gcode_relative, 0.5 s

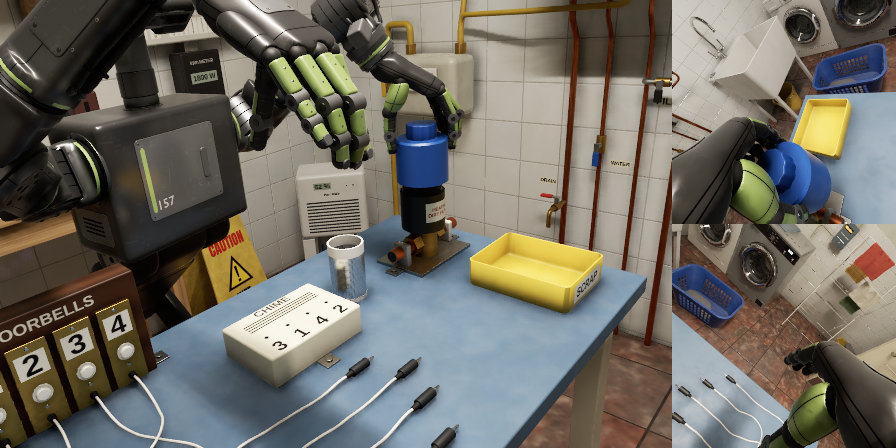R 578 -203 321, 0 0 -100, 100 0 0, 96, tips 15 -12 123, 21 106 124, 4 106 125, -13 107 122, -28 104 102. L 500 146 230, 0 1 -100, -78 -62 0, 72, tips 15 -6 124, 21 -92 125, 4 -93 125, -13 -87 122, -27 -89 109. Base. Camera 888 -551 430, -59 72 -38, 80 60 -9

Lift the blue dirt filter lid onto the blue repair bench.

T1 G91 G1 X-0.3 Y-0.1 Z0.1
T2 G91 G1 X35.2 Y-64.7 Z-89.5 A-0.5 B0.2 C-23.9 S57.3
